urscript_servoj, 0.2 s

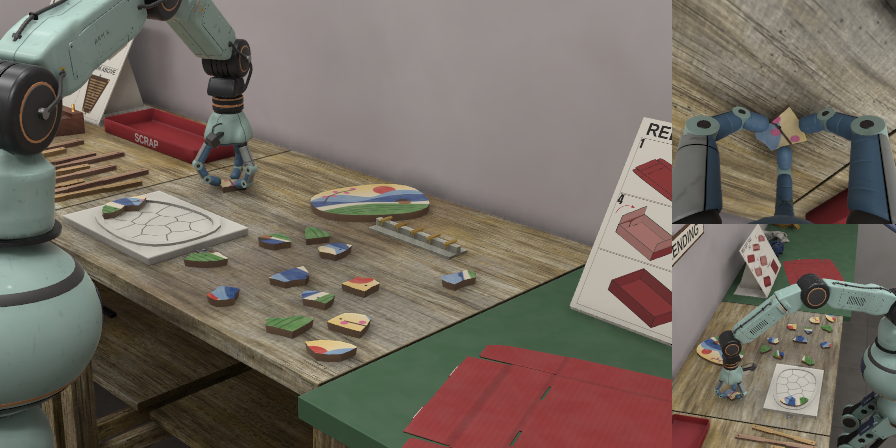R joints -30 60 59 -5 54 -64, 550 329 9, 0 0 -100, -11 99 0, 38, tips 0 -27 133, 23 13 132, -24 14 133. Torso joints 277. Base. Camera -548 -1307 660, 60 72 -35, 77 -64 1
servoj([-0.5177, 1.0540, 1.0262, -0.0829, 0.9405, -1.1225])
rq_move(187)
set_thumb([0.000, -0.027, 0.133])
set_index([0.023, 0.013, 0.132])
set_middle([-0.024, 0.014, 0.133])
set_torso([0.277])
set_base([0.000, 0.000, 0.0000])

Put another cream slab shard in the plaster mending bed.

rq_move(215)
set_thumb([0.000, -0.020, 0.129])
set_index([0.015, 0.008, 0.128])
set_middle([-0.015, 0.008, 0.127])
